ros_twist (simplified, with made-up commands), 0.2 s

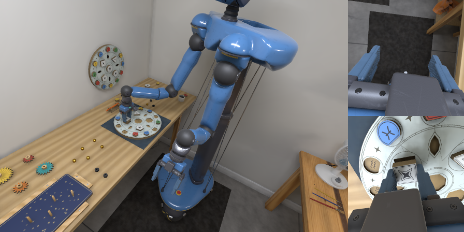R 518 -121 51, 0 1 -100, -64 -77 -1, 40. L 356 487 187, 36 38 -85, 72 -70 0, 94. Base. Camera 499 886 880, -24 -76 -61, -97 19 15

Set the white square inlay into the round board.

right_twist: {linear: {x: 0.000, y: 0.002, z: -0.019}, angular: {x: 0.00, y: 0.00, z: 0.00}}
right_gripper: {position: 0.026}
left_twist: {linear: {x: 0.000, y: 0.000, z: 0.000}, angular: {x: 0.00, y: 0.00, z: 0.00}}
left_gripper: {position: 0.094}
cmd_vel: {linear: {x: 0.000, y: 0.000}, angular: {z: 0.00}}
